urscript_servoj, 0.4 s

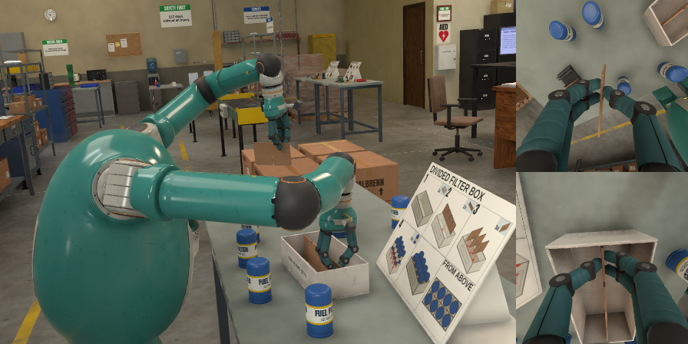R joints 84 53 -68 97 90 -90 -124, 467 -149 69, -5 1 -100, -99 -10 5, 0, tips 0 -6 145, 12 9 146, -12 9 146. L joints 111 75 -70 107 -74 105 -69, 430 246 296, 11 12 -99, -61 -78 -17, 0, tips 0 8 145, 12 -7 146, -12 -7 146. Torso joints 476. Base. Camera 120 -1267 576, 15 96 -23, 98 -17 -7
servoj([1.4689, 0.9198, -1.1879, 1.7002, 1.5709, -1.5746, -2.1625]) # right
rq_move(255) # right
set_thumb([0.000, -0.006, 0.145]) # right
set_index([0.012, 0.009, 0.146]) # right
set_middle([-0.012, 0.009, 0.146]) # right
servoj([1.9410, 1.3030, -1.2186, 1.8712, -1.2918, 1.8239, -1.2126]) # left
rq_move(255) # left
set_thumb([0.000, 0.008, 0.145]) # left
set_index([0.012, -0.007, 0.146]) # left
set_middle([-0.012, -0.007, 0.146]) # left
set_torso([0.476])
set_base([0.000, 0.000, 0.0000])

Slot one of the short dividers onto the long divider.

servoj([1.4674, 0.9209, -1.1880, 1.7018, 1.5700, -1.5724, -2.1623]) # right
set_thumb([0.000, 0.003, 0.141]) # right
set_index([0.012, 0.002, 0.144]) # right
set_middle([-0.012, 0.001, 0.143]) # right
servoj([1.9400, 1.0435, -1.2833, 1.7780, -1.3137, 1.7362, -0.7529]) # left
set_thumb([0.000, -0.005, 0.138]) # left
set_index([0.012, 0.003, 0.141]) # left
set_middle([-0.012, 0.003, 0.141]) # left
set_base([0.000, 0.000, -0.0001])
